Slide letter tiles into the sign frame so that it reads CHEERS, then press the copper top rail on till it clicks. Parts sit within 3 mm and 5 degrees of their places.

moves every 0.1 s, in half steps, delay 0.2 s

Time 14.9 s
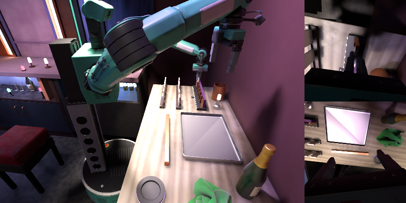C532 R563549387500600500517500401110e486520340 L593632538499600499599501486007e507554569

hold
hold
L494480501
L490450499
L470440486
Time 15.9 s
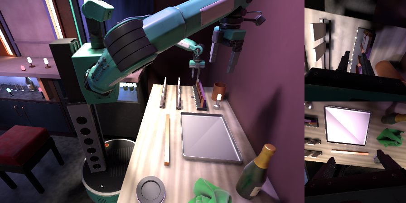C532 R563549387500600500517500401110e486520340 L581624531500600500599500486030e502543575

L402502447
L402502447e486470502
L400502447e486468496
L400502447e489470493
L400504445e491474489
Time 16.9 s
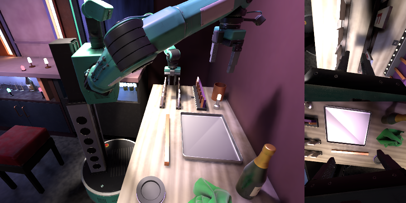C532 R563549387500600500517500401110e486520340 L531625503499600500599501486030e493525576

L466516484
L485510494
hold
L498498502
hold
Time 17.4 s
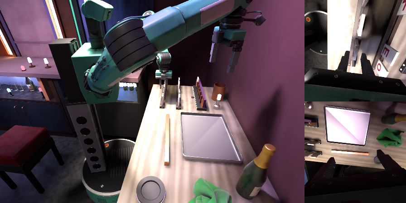C532 R563549387500600500517500401110e486520340 L517628496499600500599501486030e494522570

L500506502500500500496
L500524502
L500534502500500500492
L498532502
L500520502
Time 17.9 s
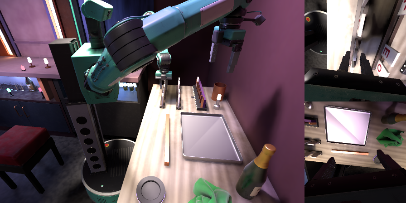C532 R563549387500600500517500401110e486520340 L517630496499600500599501486026e495524570

L498510502
hold
hold
L498498502500502498489
hold
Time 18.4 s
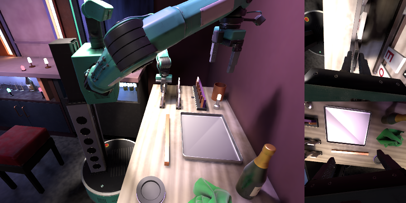C532 R563549387500600500517500401110e486520340 L518635496499600500599501486018e497526569

L498498502500500500500
L498498502500500500497
hold
hold
L498484502
L498460502
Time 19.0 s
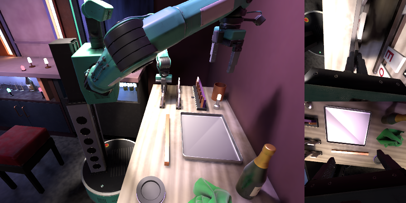C532 R563549387500600500517500401110e486520340 L518635496499600500599501485007e497526569

L505432505e476472517
L521412511e469470524
L544408520e470478526
L569422529e483496526
L588446538e498510518
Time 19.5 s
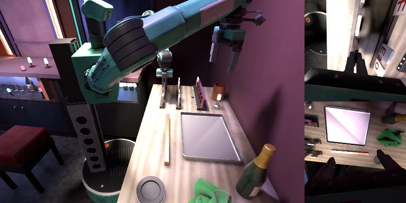C532 R563549387500600500517500401110e486520340 L520623497500600500599500485007e492521572

L598466541e511522509
L602480541500498500500e518528500
L602486541e523530493
L603488544e528532487
L603490544e530534484
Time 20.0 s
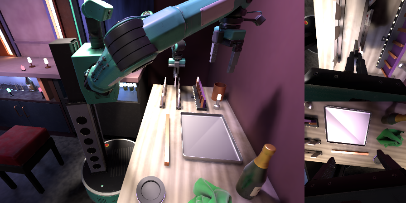C532 R563549387500600500517500401110e486520340 L543610505499600500599501485007e491523576

L603490544e533538476
L601490543e534538470
L603488544e539542461
L602488541e540546455
L588504536e541548451
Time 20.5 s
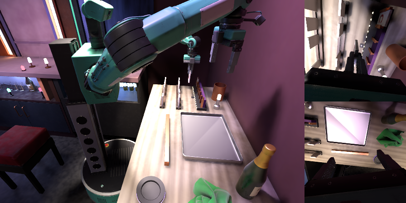C532 R563549387500600500517500401110e486520340 L570608516499600500599501486007e498532572

L561528526
L530538514
L509528507
L500512502
hold
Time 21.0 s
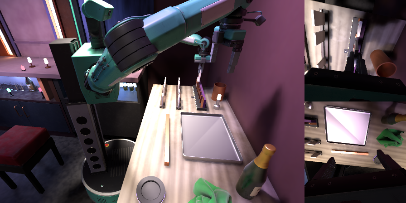C532 R563549387500600500517500401110e486520340 L590611524499600499599501486007e506542563

hold
hold
hold
L498506502
L498514504
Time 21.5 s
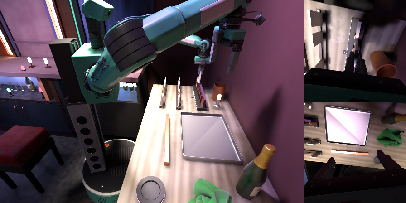C532 R563549387500600500517500401110e486520340 L590613524499600500599501486007e507543563

L498524504
L498530502
L498544502
L498556502
L496558501
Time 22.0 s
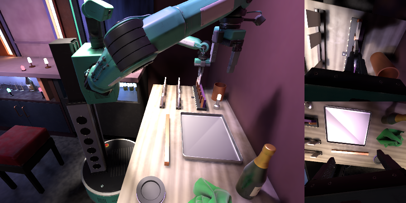C532 R563549387500600500517500401110e486520340 L591618524499600500599501486007e507545563

L496550499
L498532502
L498520502
hold
hold
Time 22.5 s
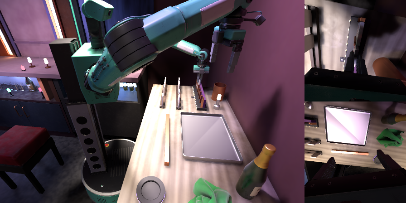C532 R563549387500600500517500401110e486520340 L591631524499600500599501486007e509552564

hold
L496502501500500500523
hold
L498500502
hold
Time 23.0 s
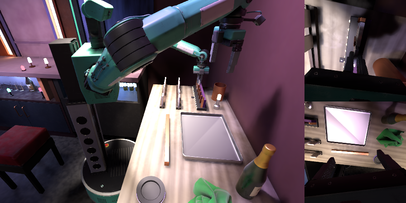C532 R563549387500600500517500401110e486520340 L591632524499600500599500486019e509553564

L496492501
L490464503
L477438503e487460508
L441448506
L402478512
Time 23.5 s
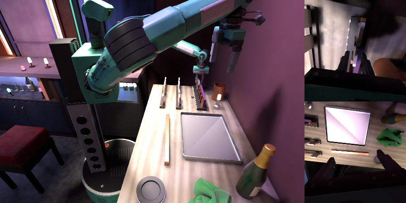C532 R563549387500600500517500401110e486520340 L590630524499600500599501486030e509551564

L383498517
L381504517
L379506515e447466564
L377504512e448468556
L377504512e448486562
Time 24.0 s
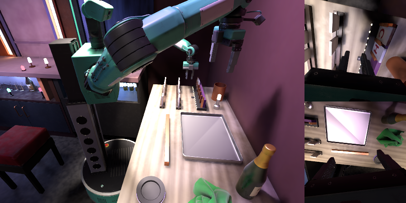C532 R563549387500600500517500401110e486520340 L567624527500600500599500486030e497538580

L377506514e449506568
L379506517e448504562
L385506515e449496550
L410512511
L441518506500500502500e483518526
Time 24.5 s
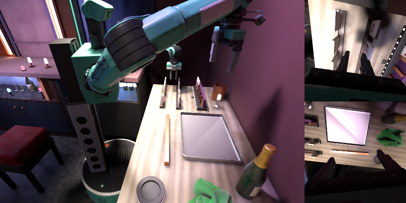C532 R563549387500600500517500401110e486520340 L537625530500600500599500486030e482534597

L469514502e496522516
L488506502
L498500502
hold
L498502500500500500496
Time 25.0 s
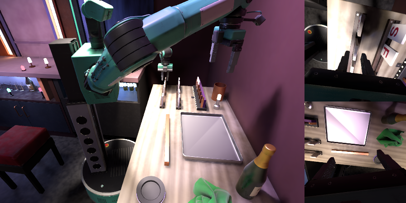C532 R563549387500600500517500401110e486520340 L523628531500600500599500486030e476536603

L498516500
L498532498500500500492
L498536498
L498528500
L498514502
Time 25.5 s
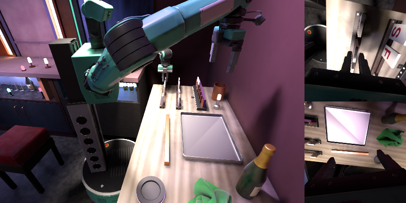C532 R563549387500600500517500401110e486520340 L523631531499600500599501486018e478537603

hold
hold
L498498500500500500489
hold
hold
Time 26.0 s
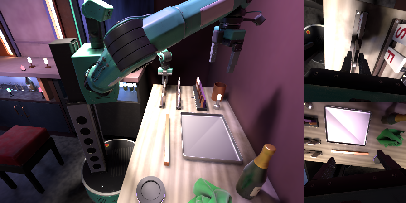C532 R563549387500600500517500401110e486520340 L523636531499600500599501486018e479539602

L498498502500500500497
hold
hold
L498494500
L498472500
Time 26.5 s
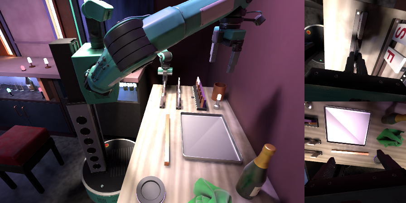C532 R563549387500600500517500401110e486520340 L523635531499600500599501486007e479539602

L502444500e486474500
L517418496e487464494
L536404488e496462483
L561414478e518472466
L584432473e539482451
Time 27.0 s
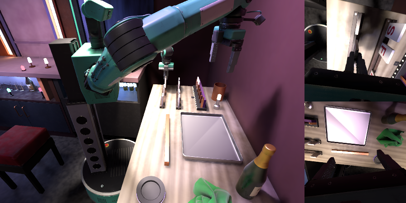C532 R563549387500600500517500401110e486520340 L525623530499600500599501486007e477535602

L599458468e554496440
L605472467e561506435
L609484466e564516430
L609486466e564520426
L609488466e563526419
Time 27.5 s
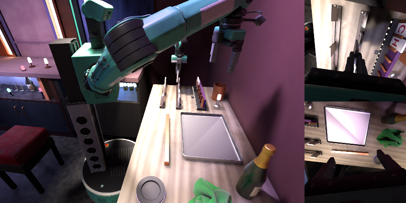C532 R563549387500600500517500401110e486520340 L550610523498600500599502485007e486531590

L609488466e561530415
L607490465e558536409
L605494467e555542404
L580516476e544548421
L550536486e531544446
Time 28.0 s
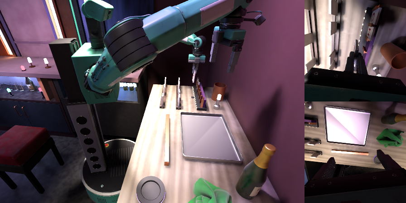C532 R563549387500600500517500401110e486520340 L579607513498600500599502485007e502537569

L520534499
L506520503
hold
L496502501500500498500
hold
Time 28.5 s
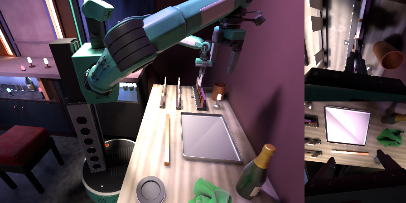C532 R563549387500600500517500401110e486520340 L588613510499600500599501485007e509545557

L498498502
hold
L498504502
L498514502
L498522502
L498528502
